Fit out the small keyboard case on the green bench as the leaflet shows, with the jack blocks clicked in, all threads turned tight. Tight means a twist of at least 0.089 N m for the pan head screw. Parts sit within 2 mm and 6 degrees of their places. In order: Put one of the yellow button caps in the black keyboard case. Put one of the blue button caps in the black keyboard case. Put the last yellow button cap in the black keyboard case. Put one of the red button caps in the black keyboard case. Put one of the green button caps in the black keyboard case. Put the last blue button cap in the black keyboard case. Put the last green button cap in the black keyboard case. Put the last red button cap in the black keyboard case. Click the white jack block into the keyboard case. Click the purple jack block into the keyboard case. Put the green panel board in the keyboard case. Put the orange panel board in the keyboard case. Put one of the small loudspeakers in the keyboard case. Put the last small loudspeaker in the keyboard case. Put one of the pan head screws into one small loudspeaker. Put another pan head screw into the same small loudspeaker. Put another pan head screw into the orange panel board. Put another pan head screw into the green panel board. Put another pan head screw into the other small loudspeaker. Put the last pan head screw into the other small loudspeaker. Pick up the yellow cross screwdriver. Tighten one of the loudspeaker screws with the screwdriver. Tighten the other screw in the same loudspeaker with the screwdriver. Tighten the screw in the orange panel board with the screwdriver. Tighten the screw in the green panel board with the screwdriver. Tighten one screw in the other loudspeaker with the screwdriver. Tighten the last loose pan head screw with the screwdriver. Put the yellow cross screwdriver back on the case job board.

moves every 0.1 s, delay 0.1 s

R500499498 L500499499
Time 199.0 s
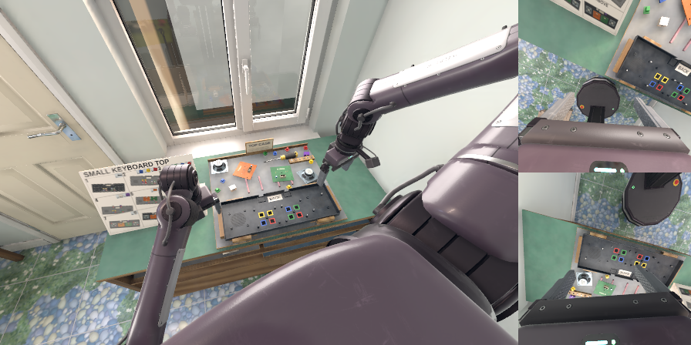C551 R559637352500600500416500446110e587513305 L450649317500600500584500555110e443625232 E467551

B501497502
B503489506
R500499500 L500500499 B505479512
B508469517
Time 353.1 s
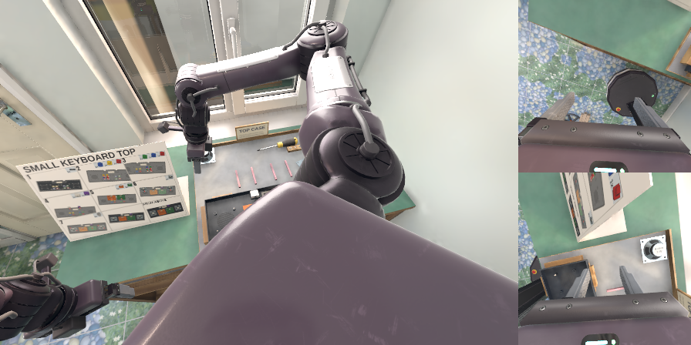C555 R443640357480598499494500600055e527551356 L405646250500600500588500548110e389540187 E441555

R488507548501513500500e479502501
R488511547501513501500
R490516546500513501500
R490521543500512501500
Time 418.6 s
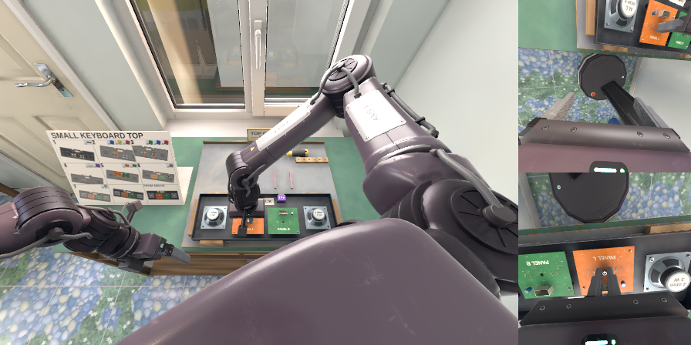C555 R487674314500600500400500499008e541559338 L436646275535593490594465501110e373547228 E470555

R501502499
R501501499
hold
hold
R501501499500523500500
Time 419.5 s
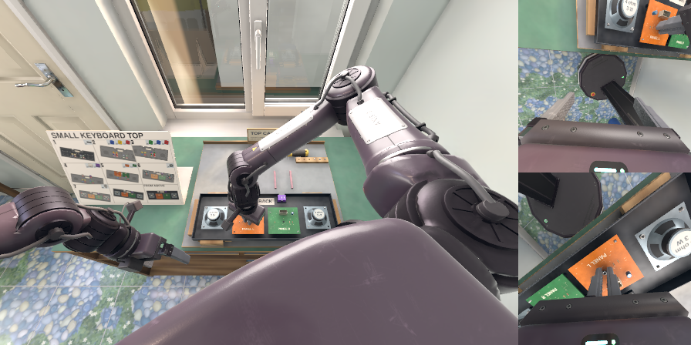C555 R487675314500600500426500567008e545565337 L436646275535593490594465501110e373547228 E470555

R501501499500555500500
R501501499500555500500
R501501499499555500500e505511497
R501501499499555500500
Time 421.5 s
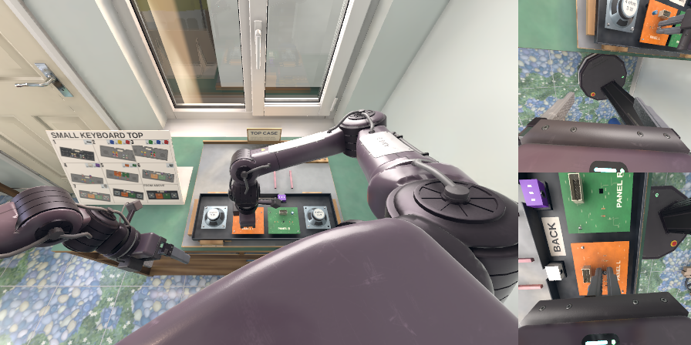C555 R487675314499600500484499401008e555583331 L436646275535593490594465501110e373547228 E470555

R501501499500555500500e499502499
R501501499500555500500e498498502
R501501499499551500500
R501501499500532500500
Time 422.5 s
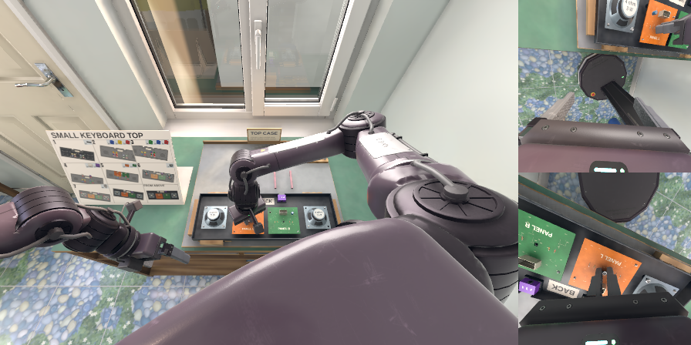C555 R487675314499600500413499451008e556584330 L436646275535593490594465501110e373547228 E470555

hold
R500499500500500500500
hold
hold
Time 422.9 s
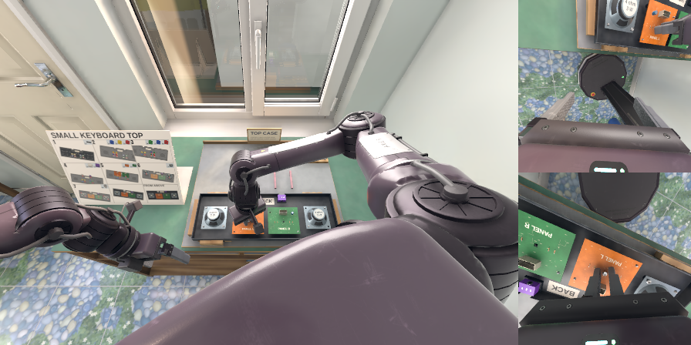C555 R487675314499600500413499451014e556584330 L436646275535593490594465501110e373547228 E470555

hold
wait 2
R501493499
R501486499e499492503
R503485502500497500500e500485506
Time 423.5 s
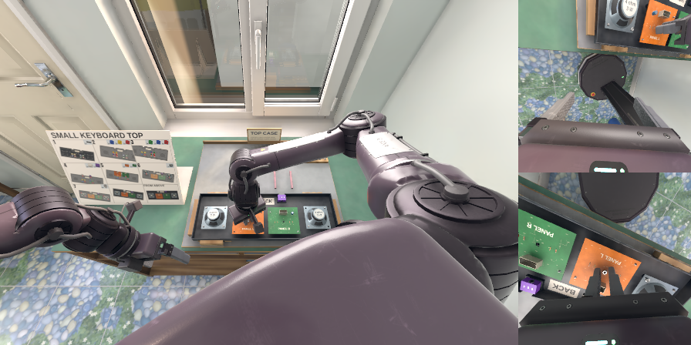C555 R487672314499600500413499451014e556583331 L436646275535593490594465501110e373547228 E470555

R507487506500493500500e504482506
R515491515500485500500e514484503
R523496523500477500500e523485500
R530499529500471500500e528485497
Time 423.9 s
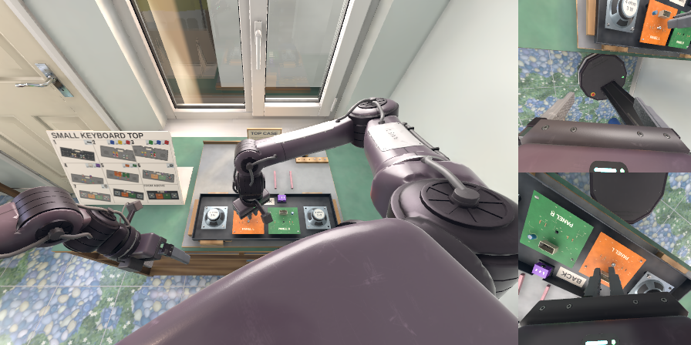C555 R493669320499600500425499433014e562575332 L436646275535593490594465501110e374547228 E470555

R532499532500468500500e529485495
R533500533500467500500e527487493
R533500533500466500500e523487493
R532500532501466500500e522489492
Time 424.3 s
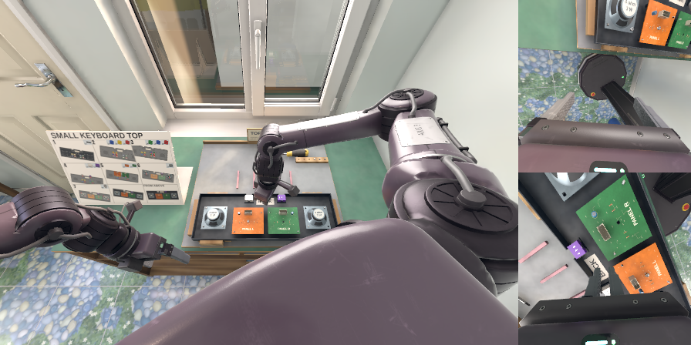C555 R507669335500600499466499406014e574569329 L436646275535593490594465501110e373547228 E470555

R532500533501466500500e520494491
R533500533500466500500e515493493
R532501532500467500500
R531501533501467500500
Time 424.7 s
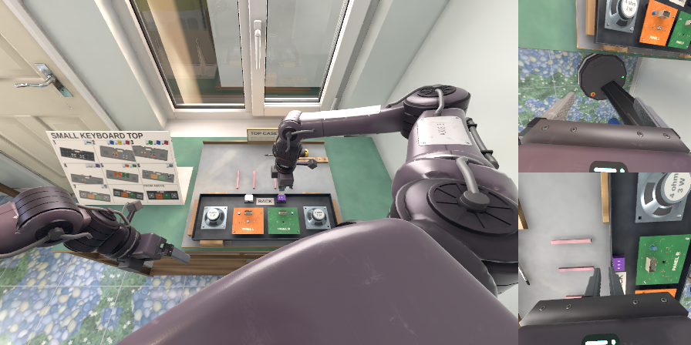C555 R521669350500600499516499401014e582565325 L436646275535593490594465501110e373547228 E470555

R532501532501466500500
R532501532501466500500
R533502532501466500500
R532502533500466500500
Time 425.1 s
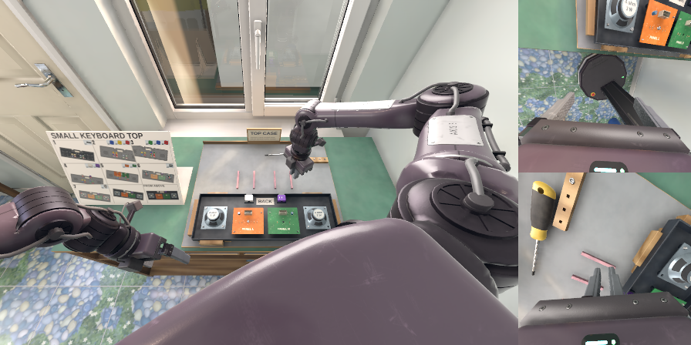C555 R535670365500600500562500422014e585564324 L436646275535593490594465501110e373547228 E470555

R532503533500466500500
R531504532501467500500
R531504531501467500500e488498508
R528504529501469500500
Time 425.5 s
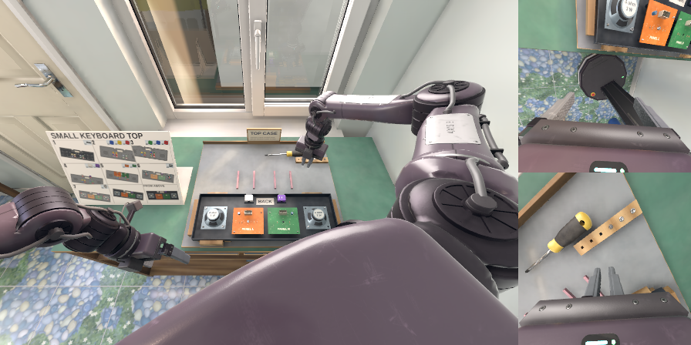C555 R549673379499600499592500462014e582563326 L436646275535593490594465501110e373547227 E470555

R525505525501473500500
R520506520501478500500
R515507515500483500500
R509506509500489500500
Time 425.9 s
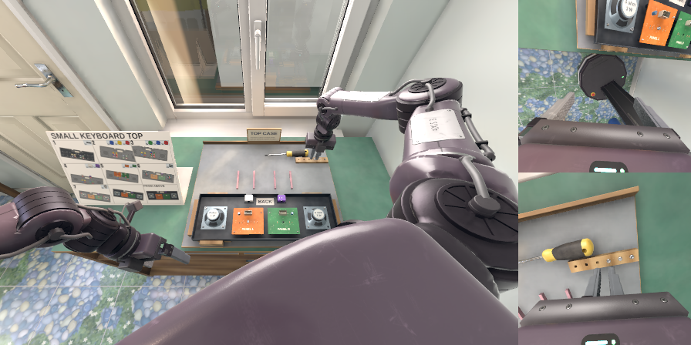C555 R559676389499600499600501495014e576565329 L436646275535593490594465501110e373547227 E470555

R505505504501495500500
R503503501501498500500
R501500499
hold
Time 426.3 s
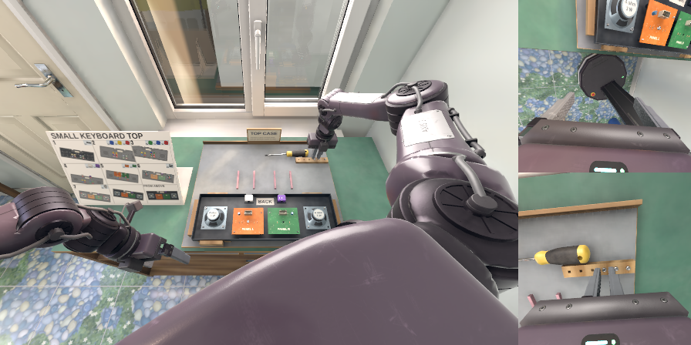C555 R560678391499600499600501500014e575566329 L436646275535593490594465501110e373547227 E470555

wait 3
R499498498
R499498497
hold
hold
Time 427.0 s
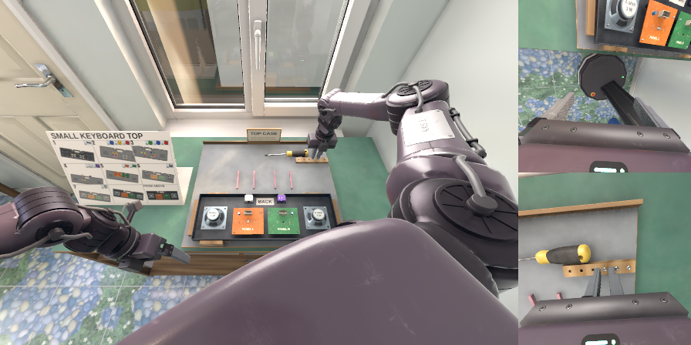C555 R560677390499600499600501500014e575566329 L436646275535593490594465501110e373547227 E470555

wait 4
R500502498500500499500
R499505498
R499506499
R500506499
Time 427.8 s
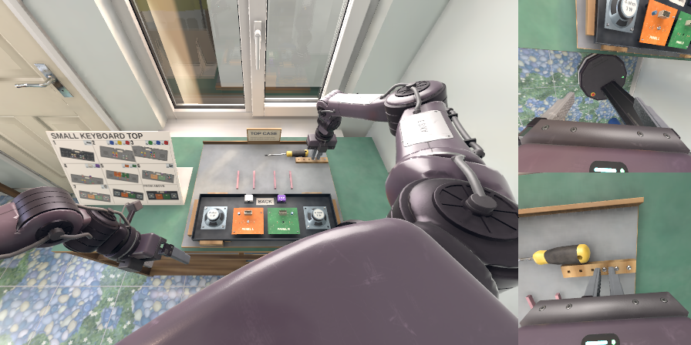C555 R560679390500600499600500500014e573567330 L436646275535593490594465501110e373547227 E470555

R500504498
R500502498501500500500
hold
hold
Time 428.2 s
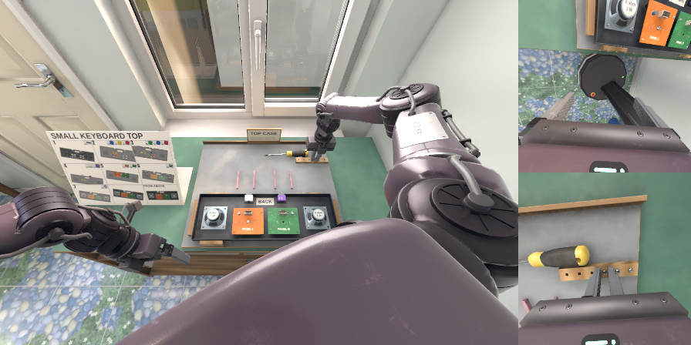C555 R560681390500600500600500500014e573568330 L436646275535593490594465501110e373547227 E470555

hold
R500500499500500500486
hold
hold
hold
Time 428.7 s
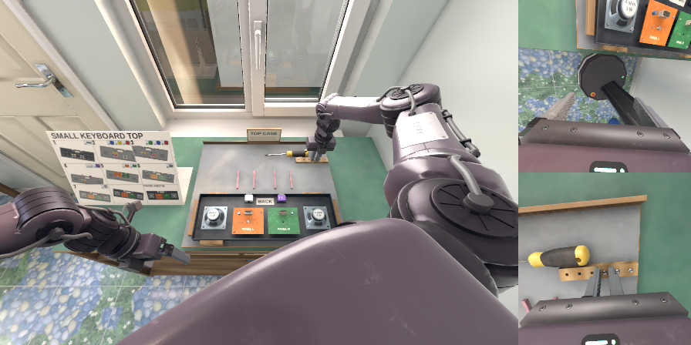C555 R560681391500600500600500500010e573568330 L436646275535593490594465501110e373547228 E470555

hold
hold
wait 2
R499493498
R499484497500499500500
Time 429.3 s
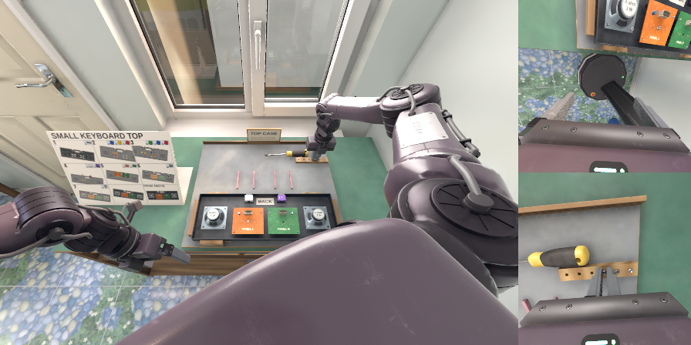C555 R560680390500600500600500500008e574567329 L436646275535593490594465501110e373547227 E470555

R495475490500491500500
R490471479500481500500
R484473468500469500500
R479478460500459500500
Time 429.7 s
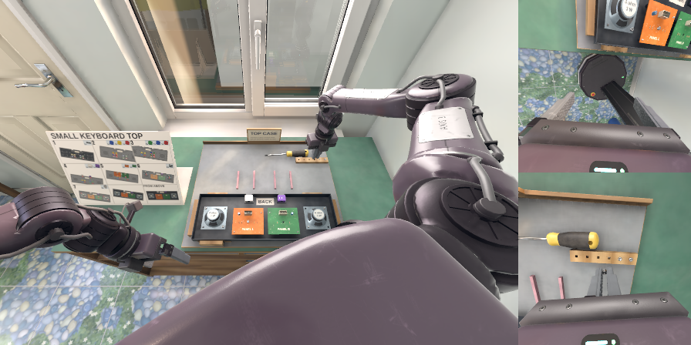C555 R556669382500600500596500528008e584560325 L436646275535593490594465501110e373547227 E470555

R476484456500454500500
R475488454499453500500
R475491453499453499500e509493494
R474493453499452500500e505494497
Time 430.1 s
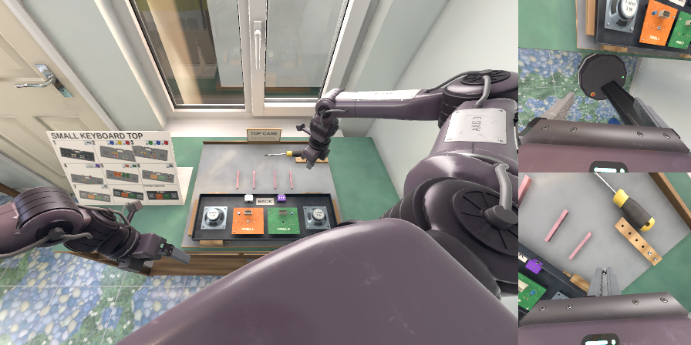C555 R545664363501600500554499584008e591556320 L436646275535593490594465501110e373547228 E470555

R474496453499451500500
R475498452500451500500
R475499453500452500500
R475501453499452500500
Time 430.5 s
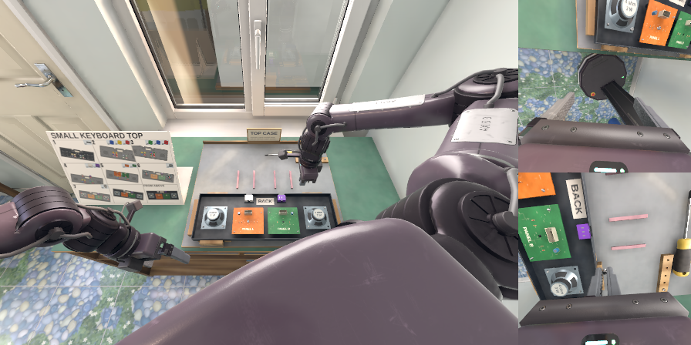C555 R534663343501600501483499599008e593555319 L436646275535593490594465501110e373547228 E470555

R475503454499452500500
R476505455499453500500
R478507458500457500500
R480510463500462501500
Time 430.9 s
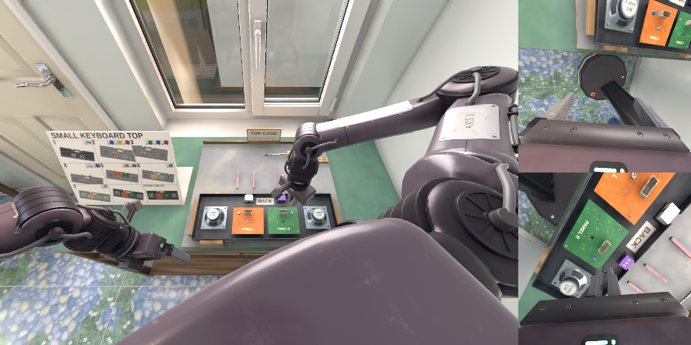C555 R525665326501600500428500569008e588556322 L436646275535593490594465501110e373547228 E470555

R485511471500471501500
R489512479500479500500
R494511487500487500500
R497509494500494500500
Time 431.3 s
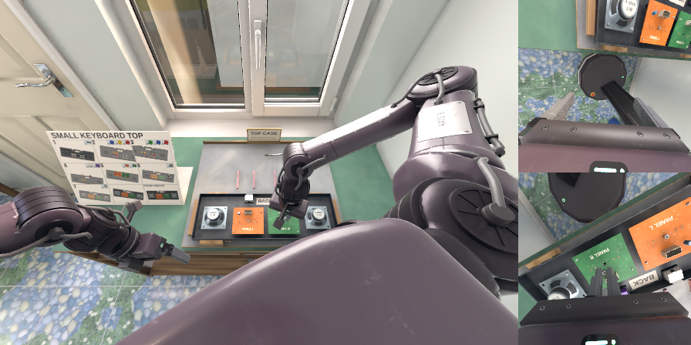C555 R518670314500600500406500534008e579559328 L436646275535593490594465501110e373547228 E470555

hold
hold
hold
hold
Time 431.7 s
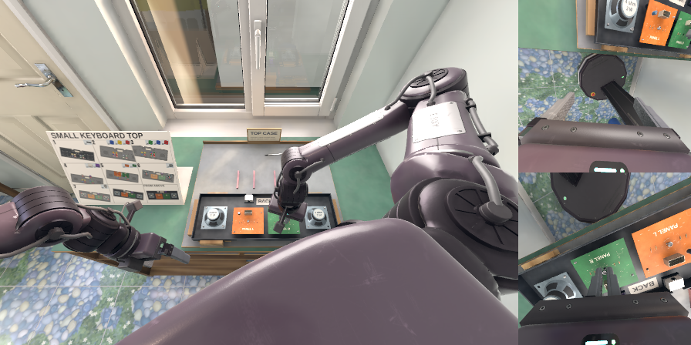C555 R518672314500600500405500532008e578560329 L436646275535593490594465501110e373547228 E470555

hold
R501500500
hold
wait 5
R500502500
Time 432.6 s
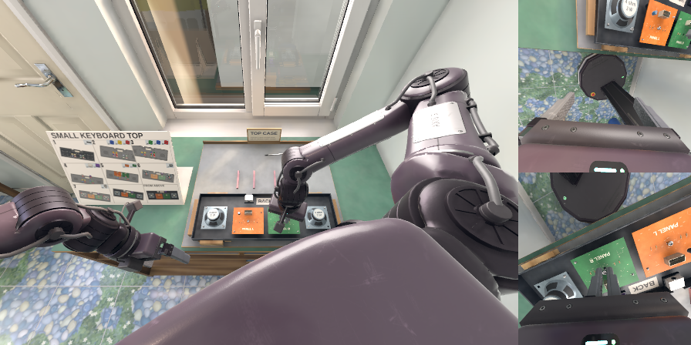C555 R518672314500600500405500532008e578560329 L436646275535593490594465501110e373547228 E470555

R500505500
R500505499
R500504499
R500503499
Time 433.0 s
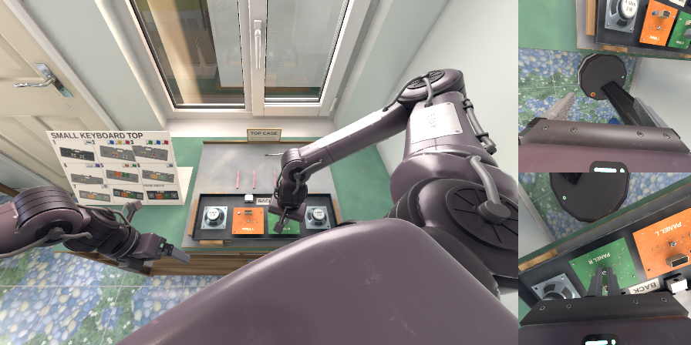C555 R518674314500600500405500532008e577561329 L436646275535593490594465501110e373547228 E470555

R500502500
hold
hold
R500501500500523501500
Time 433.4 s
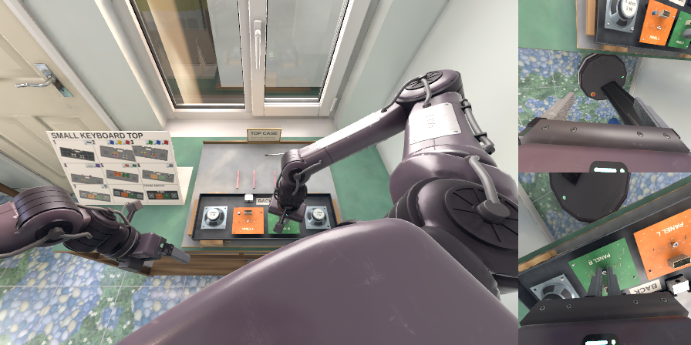C555 R518674314500600500405500532008e577561329 L436646275535593490594465501110e373547228 E470555

R500501500500546501500
R500501500500554500500
R500501500500555500500
R500501500500555500500e501504499
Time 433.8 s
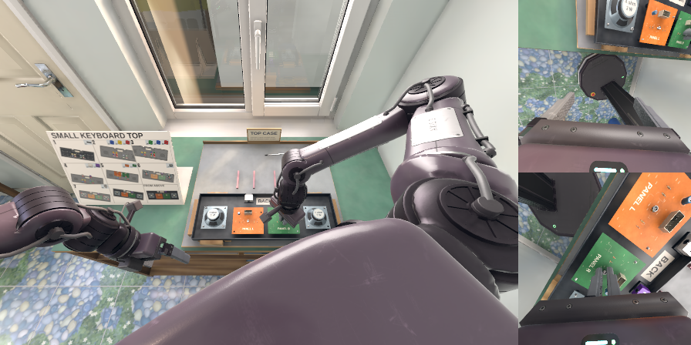C555 R518674314500600500452500588008e579564328 L436646275535593490594465501110e373547228 E470555

R500501500500555500500
R500501500500556500500
R500501499500556500500
R500501499500555500500
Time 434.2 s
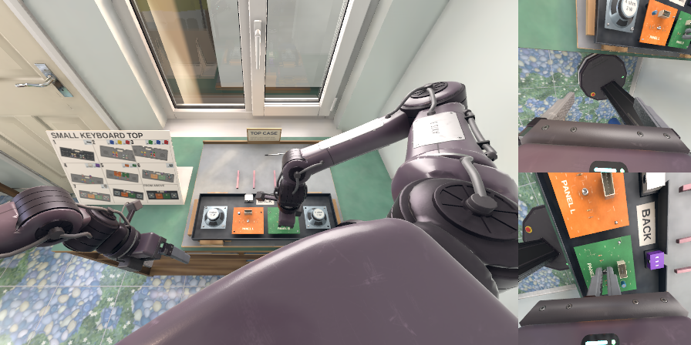C555 R518674314500600499523501597008e580565327 L436646275535593490594465501110e373547228 E470555

R500501499500555500500e500503499
R500501499500555500500
R500501499500555500500
R500501499500555500500
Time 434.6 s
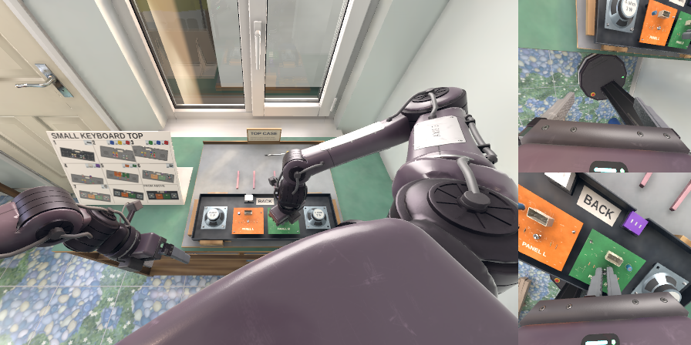C555 R518675314500600500592500540008e582568325 L436646275535593490594465501110e373547228 E470555

R500501499500555500500
R500501499500555500500e498503500
R500501499500555500500
R500501499500555500500
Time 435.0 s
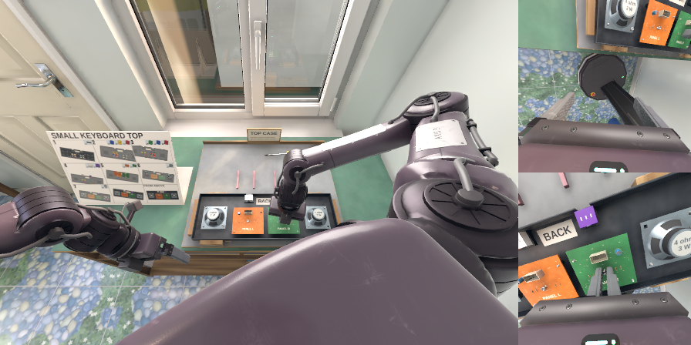C555 R518675314500600500592500460008e583569324 L436646275535593490594465501110e373547228 E470555

R500501499500555500500
R500501499499555500500
R500501499499556500500
R500501499500555500500e498502500
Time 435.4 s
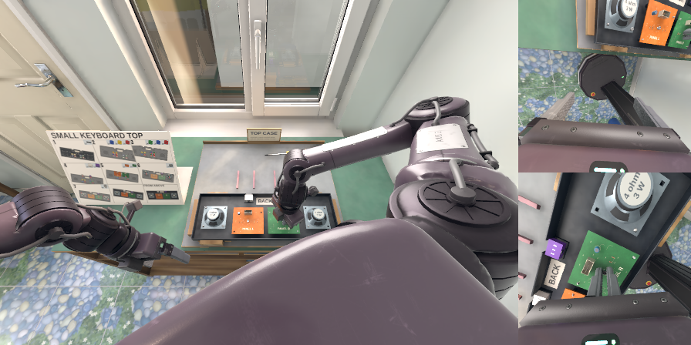C555 R518675314500600500532500405008e584571323 L436646275535593490594465501110e373547228 E470555

R500501499500555500500
R500501499500555500500
R500501500500555500500
R500501500500555500500
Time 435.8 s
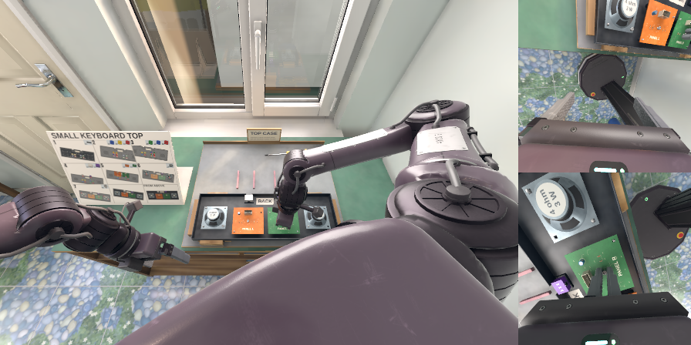C555 R518675314500600500452500412008e585572322 L436646275535593490594465501110e373547228 E470555

R500501500500555500500
R500501500500556500500e499502500
R500501500500552500500
R500501500500532500500
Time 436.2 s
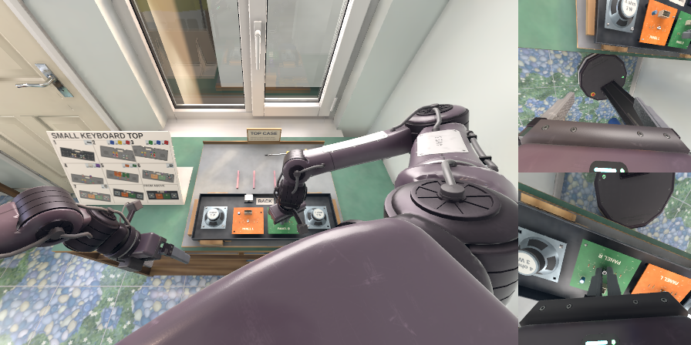C555 R518675314500600500403500474008e585574322 L436646276535593490594465501110e373547228 E470555

R500501500500511500500
hold
hold
R500501500500501500510
R500501500500501500506
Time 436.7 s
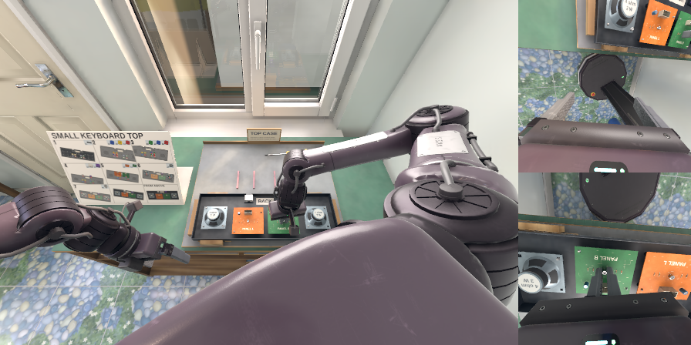C555 R518675314500600499401500484008e585574322 L436646276535593490594465501110e373547228 E470555

hold
hold
hold
hold
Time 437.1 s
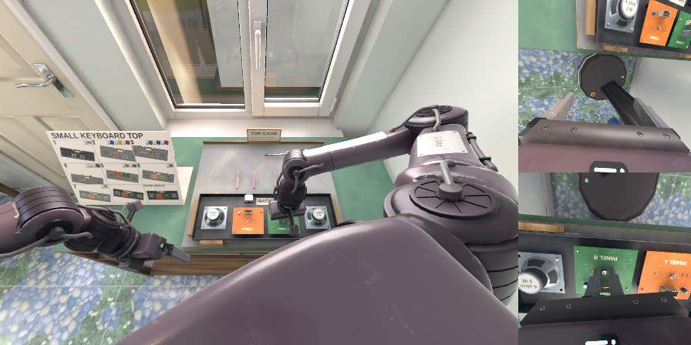C555 R518675314500600499401500484014e585574321 L436646275535593490594465501110e373547228 E470555

hold
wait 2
R500493499
R501486499500499500500
R502484502501496500500
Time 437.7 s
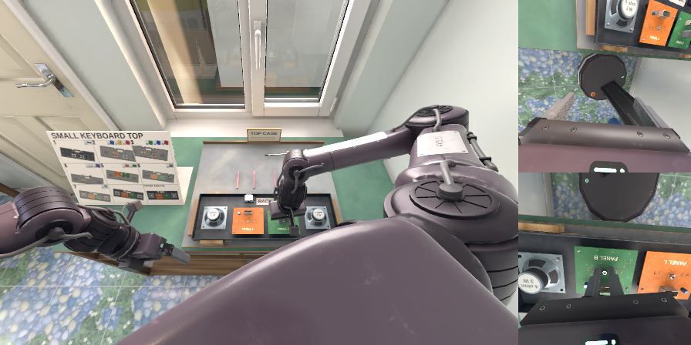C555 R518673314500600499401500484014e586573321 L436646275535593490594465501110e373547228 E470555

R505487507501491500500
R511491517500480500500
R518496528500469500500
R523499536500460500500
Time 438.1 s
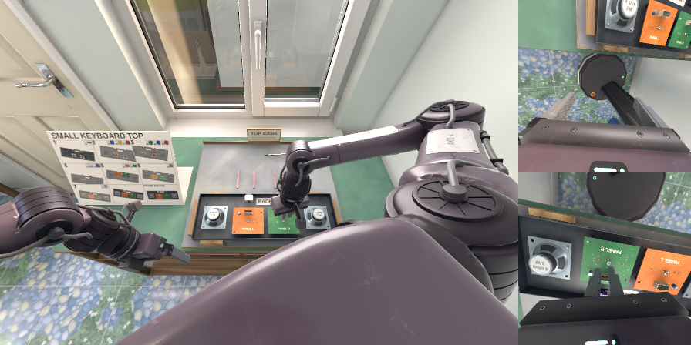C555 R522669320500600500408500462014e591568319 L436646275535593490594465501110e373547228 E470555

R525499540500454500500
R526499542500452500500
R527500541500452500500
R526500541501452500500
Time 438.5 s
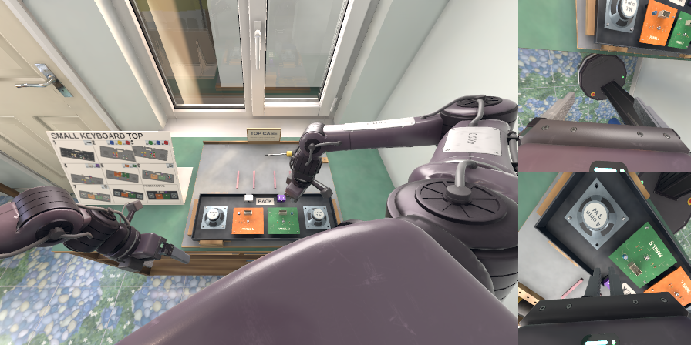C555 R533669338500600499452499412014e595564316 L436646275535593490594465501110e373547228 E470555

R526501541501452500500
R527501541500451500500e496496505
R526501541500451500500
R525502542501452500500
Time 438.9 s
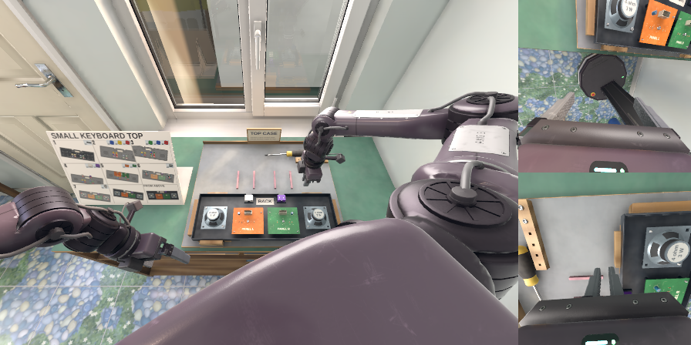C555 R545669357500600499523499403014e594562317 L436646275535593490594465501110e373547228 E470555

R526503541501452500500
R526504540501452500500
R525504539501453500500
R523505536501458500500
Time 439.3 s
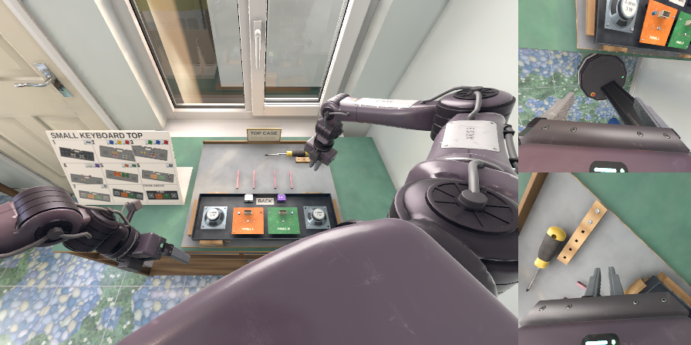C555 R556671375500600499582500442014e588564321 L436646275535593490594465501110e373547227 E470555

R520506531501463500500e476504517
R516507524501470500500
R511506519501477500500
R508506510500486499500
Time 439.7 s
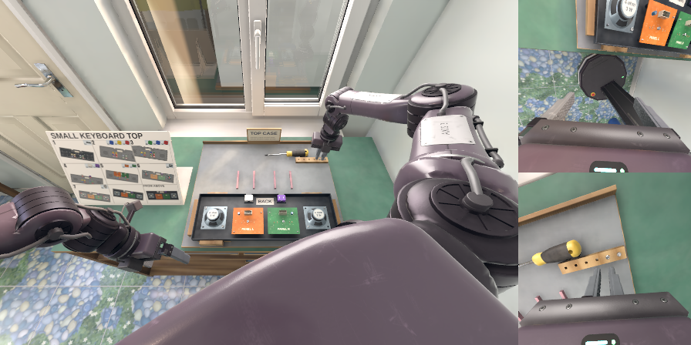C555 R564675388499600499599501490014e579566327 L436646275535593490594465501110e373547227 E470555

R504505504501493499500
R501503500
hold
R500499499500500500500
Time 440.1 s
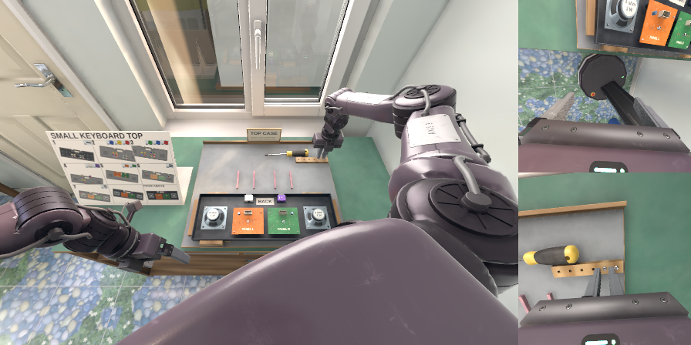C555 R566677390500600500600500500014e577567327 L436646275535593490594465501110e373547227 E470555

hold
hold
hold
hold
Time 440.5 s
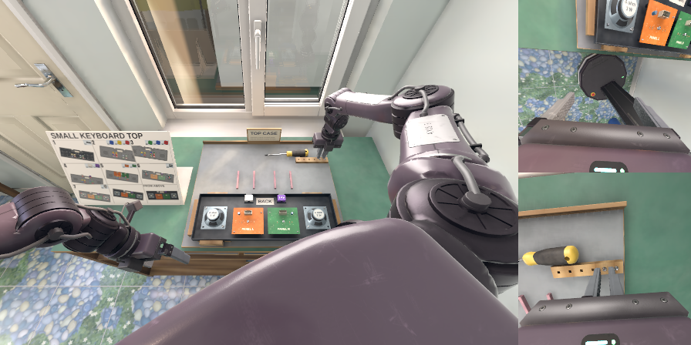C555 R566677390500600500600500500014e577567328 L436646275535593490594465501110e373547227 E470555

R500498498
R500498497
hold
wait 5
R499502499
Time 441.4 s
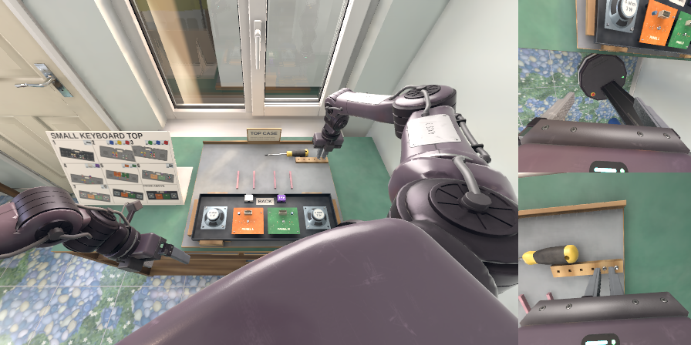C555 R566677390500600500600500500014e578567327 L436646275535593490594465501110e373547227 E470555

R499505499
R499507499
R499507498
R500505498
